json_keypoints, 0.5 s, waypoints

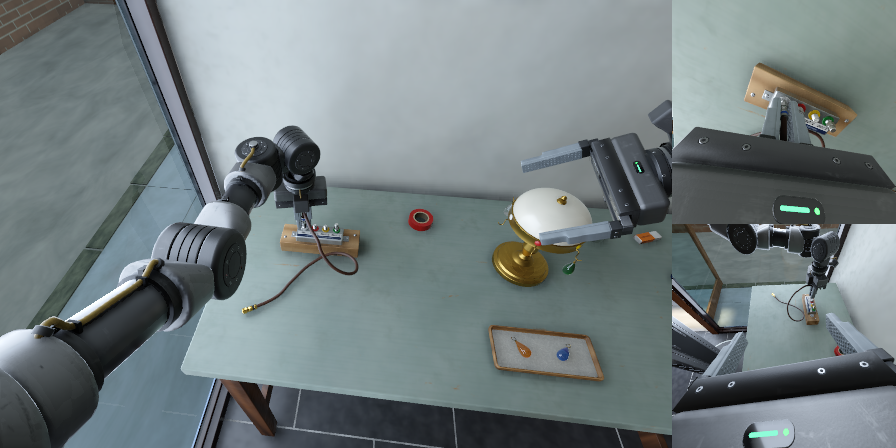R 507 -232 360, 5 87 -49, 98 6 19, 110. L 671 149 77, 0 0 -100, 22 -98 0, 11. Camera 127 9 710, 65 8 -76, 12 -99 0
{"right": {"points": [501.6, -336.4, 418.2, 443.5, -235.5, 347.1, 570.8, -228.1, 372.2]}, "left": {"points": [671.3, 149.0, 196.7, 674.6, 133.9, 76.7, 668.0, 163.9, 76.7]}}

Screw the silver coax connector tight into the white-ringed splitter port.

{"right": {"points": [501.8, -336.5, 418.3, 443.6, -235.7, 347.1, 571.0, -228.2, 372.2]}, "left": {"points": [670.3, 148.5, 196.5, 660.5, 128.0, 76.5, 680.4, 169.1, 76.5]}}
